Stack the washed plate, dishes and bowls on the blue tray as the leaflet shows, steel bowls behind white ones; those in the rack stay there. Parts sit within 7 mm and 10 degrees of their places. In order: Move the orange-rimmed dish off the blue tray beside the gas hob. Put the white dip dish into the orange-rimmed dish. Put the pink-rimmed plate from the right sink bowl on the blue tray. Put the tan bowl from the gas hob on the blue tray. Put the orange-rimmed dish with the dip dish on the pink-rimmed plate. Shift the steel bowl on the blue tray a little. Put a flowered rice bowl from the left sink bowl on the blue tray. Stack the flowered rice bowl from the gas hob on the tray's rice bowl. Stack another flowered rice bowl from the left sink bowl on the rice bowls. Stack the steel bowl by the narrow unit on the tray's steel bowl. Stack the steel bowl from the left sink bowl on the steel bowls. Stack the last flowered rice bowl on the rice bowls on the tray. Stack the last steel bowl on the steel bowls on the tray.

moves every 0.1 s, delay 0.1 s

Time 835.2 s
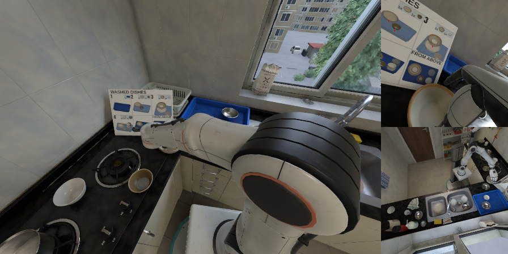C545 R470645374496598521539482590136t517487675i530643678m505654678r482654671l448671625e527534269

R501500499t503510503
Rt504510503i501504499
Rt501503501i501505498
Rt499498500
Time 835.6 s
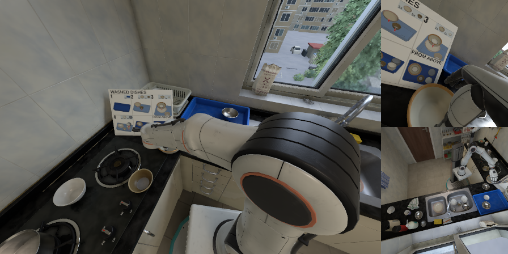C545 R470646374496598521539482590136t518494677i530649677m505654678r482654671l448671625e527534269

R501490499t498496499
R501478500t499497499i500499501
R508469504497501498500t500498499i500498501
R519467510493501496500
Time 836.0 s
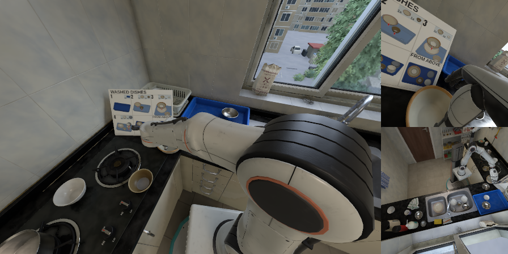C545 R470641374496598521539482590136t517492677i531653675m505654678r482654671l448671625e528534267

R522472513491501496500t500499500i500501500
R521480511492501496500
R513491506495501497500
R505496502
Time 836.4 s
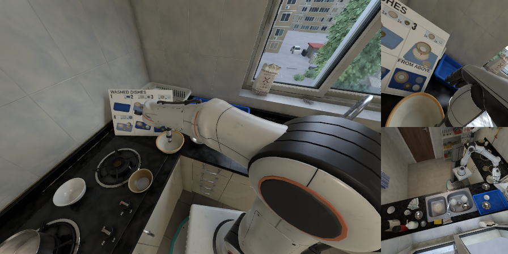C545 R478630378502600509540490591136t517490676i531652676m505654678r482654671l448671625e531533266

hold
hold
hold
hold
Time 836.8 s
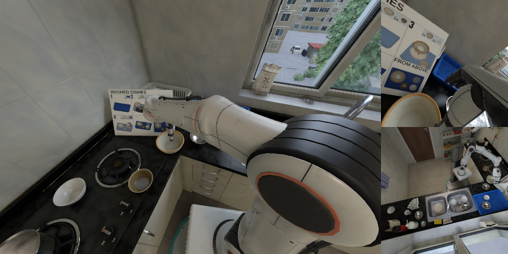C545 R479629379503600508540491591136t517490676i531651676m505654678r482654671l448671625e531534267

R501500500
hold
hold
R501499500
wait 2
Ri499502499m500496500r500499500
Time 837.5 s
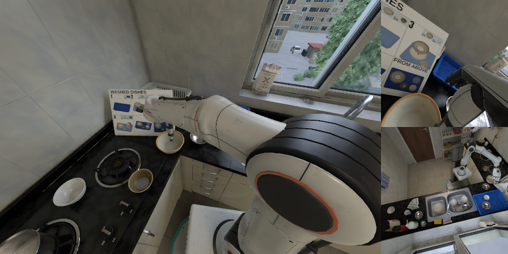C545 R479629379503600508540491591136t517490676i531651676m505654678r482654671l448671625e531534267

Rt501498500i496500500m500466498r500481503l501496505
Rt503496499i494499500m501426473r500439493l507461523
Rt504495499i493498500m503418440r503409454l518406510
Ri495498500m503447435r504428428l520393464
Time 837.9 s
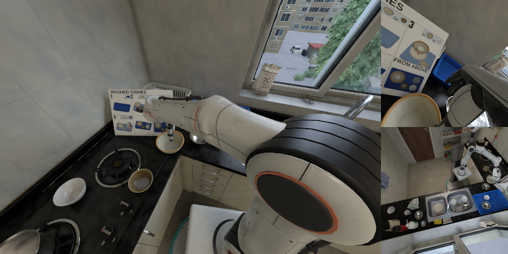C545 R479629379503600508540491591114t519487676i526650676m506596664r482611671l453648643e531534267

Rm502482456r504466438l512428439
Rt501499500m501499485l504477454
Rm500499495r500499494l501498482
Rr500501493l501501493
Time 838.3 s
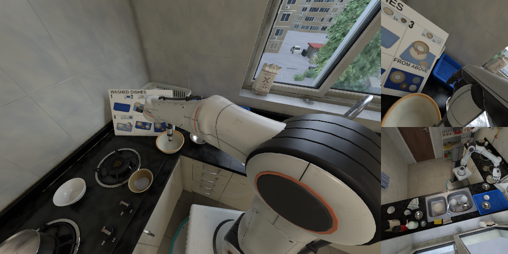C545 R479629379503600508540491591100t521484675i522648676m509563608r486556600l469554590e531534267

Rm500499498r500500497l501500497
Rr500500497l500501498
R503500500t500505502i500490502r500500498
R511501505500504500500t500511502i500484502
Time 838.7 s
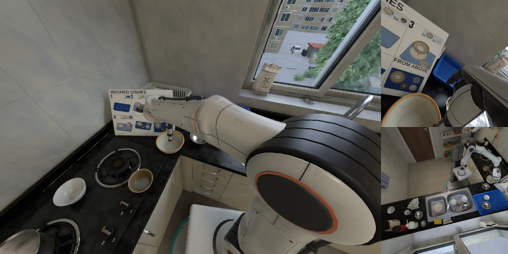C545 R480629379503600508540491591100t521484675i522648676m509562606r486556596l470555585e531534267

R522503512499508501500t500513501i500483501
R532505519499512501500t500512500i499487500
R539506524499515501500t500510500i500495500
R543507526499517501500t500501500i500498500
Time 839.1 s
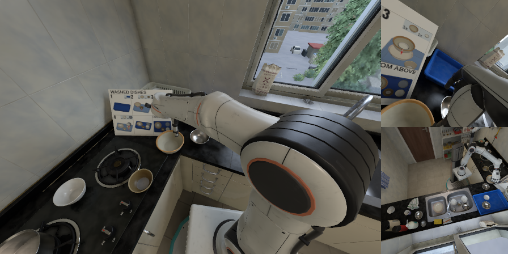C545 R490631385503600506553493585074t522500677i521628678m509562606r486557594l470556585e530534270

R544507526500517501500t500509501i500489501m500500498r500501498l501500498
R544507526500517501500t500502500i500498500m501500500r500500499l501500500
R545506526500517500500t500503500m500500501
R545507527499518500500t500501499m500500501r500500501
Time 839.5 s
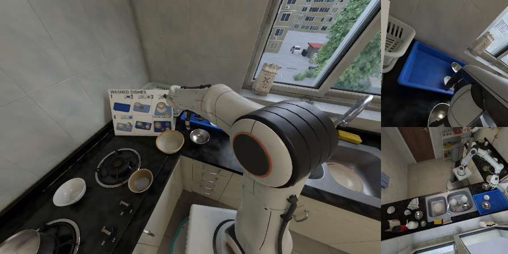C545 R509635397502600504573496569065t522506677i521622678m509562605r486557593l470556584e529536279

R544507526499517500500t500507500i500492500m500500498r500500499l500500499
R544507526500517500500t500516500i501482500m500499495r500500496l500500496
R544506526500517500500t500502500i500499500m500500501r499500500l500499500
R543506525500517500500t500495500i500509500m500500502r500500502l500500502
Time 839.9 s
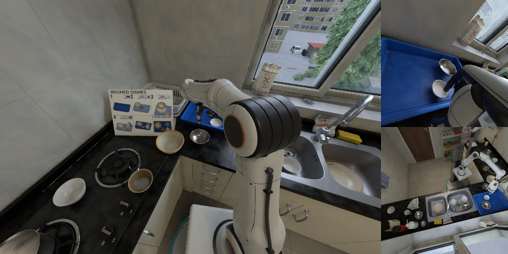C545 R528638408501600501588499547050t522515677i522612678m509561602r486557591l470556582e529541292

R540506523500515500500i499513500
R532505518500512500500
R523503512500509500500
R511501506
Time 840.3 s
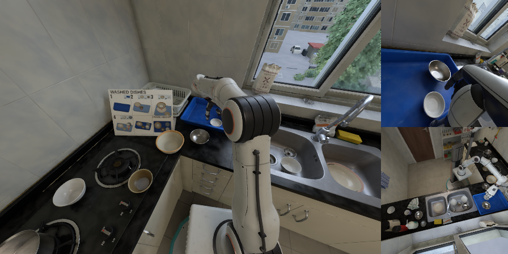C545 R543641417499600499596501528064t522508677i521625678m509562605r486557594l470556585e531548305

R503500501501501499500
hold
R500498499
R500501499
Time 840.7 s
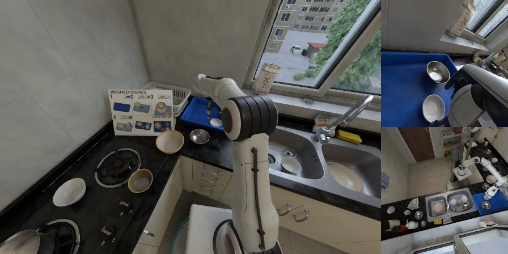C545 R544641418500600500597500526065t522507677i521625678m509562605r486557594l470556585e531550307

R500509499
R500519498
R500526498
R500527498
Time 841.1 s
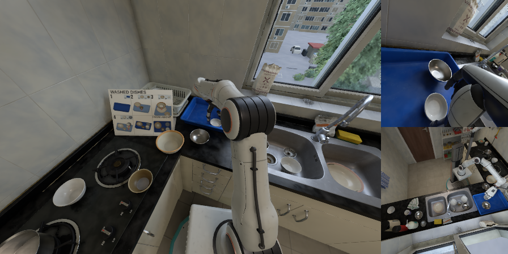C545 R544647418500600500597500526065t522507677i521625678m509562605r486557594l470556585e531551308

R500521498
R500514498
hold
R501501499
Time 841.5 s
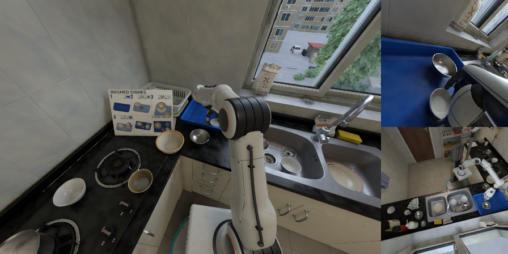C545 R544655418500600500597500526065t522507677i521625678m509562605r486557594l470556585e530553310

R501499499
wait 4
R500498499
hold
hold
hold
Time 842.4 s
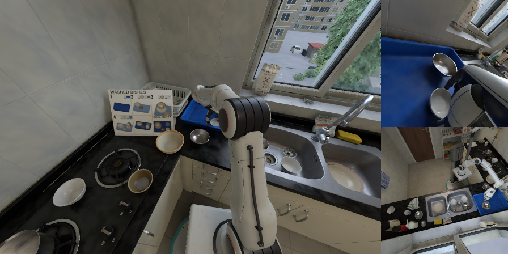C545 R544655418500600500597500526063t522508677i521624678m509562605r486557594l470556585e530553310

Rt500502500i500498500
Rt500504500i500496500
hold
Rt500503500i500496500
Rt500503500i500496500
Ri500496500
Rt499503500i500496500
Rt499503500i500495500
Rt500503500
Rt500503500i500495500
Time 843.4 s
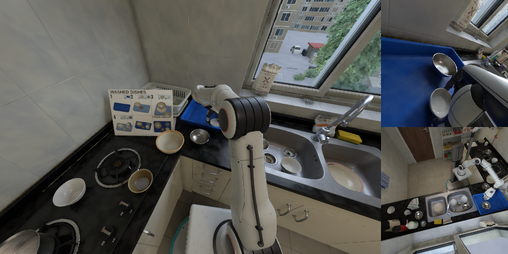C545 R544655418500600500597500526053t521514677i521616678m509562605r486557594l470556585e530553310

Rt500503500i500500499
Rt500502500i500497500r500500499l500500499
Rt501506499i501493499m500500497r500501496l501500497
Rt501509499i501489499m500499495r500500496l501501496
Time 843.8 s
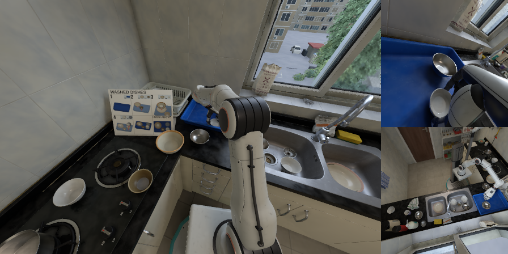C545 R544655418500600500597500526051t521516677i521614678m509562605r486557594l469556585e530553310

R501496499i501490499r500500496l501501496
R501486499t500511499i501489499m500500495r500500496l501501496
R500472498m500500495r500500496
R496459497r500500496l500501497
